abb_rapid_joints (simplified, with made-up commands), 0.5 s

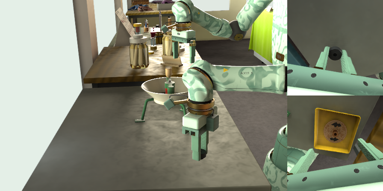R joints 24 32 -10 110 143 165 100, 422 -325 154, 0 0 -100, 42 -91 0, 110. L joints 39 33 -39 76 79 -107 16, 501 308 40, 0 0 -100, -65 -76 0, 30. Torso joints 352. Base. Camera 697 1125 494, -6 -94 -32, -100 8 -5
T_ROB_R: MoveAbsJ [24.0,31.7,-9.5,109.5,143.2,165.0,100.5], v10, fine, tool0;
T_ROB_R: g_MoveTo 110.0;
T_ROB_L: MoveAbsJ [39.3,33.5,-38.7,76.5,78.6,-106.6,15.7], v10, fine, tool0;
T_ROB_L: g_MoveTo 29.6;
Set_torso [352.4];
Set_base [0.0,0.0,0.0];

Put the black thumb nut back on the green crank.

T_ROB_R: MoveAbsJ [23.9,31.6,-9.4,109.4,143.2,164.8,100.4], v10, fine, tool0;
T_ROB_L: MoveAbsJ [47.8,39.2,-39.3,90.9,100.0,-128.7,42.4], v300, fine, tool0;
T_ROB_L: g_MoveTo 1.1;
Set_base [-0.2,0.1,0.0];
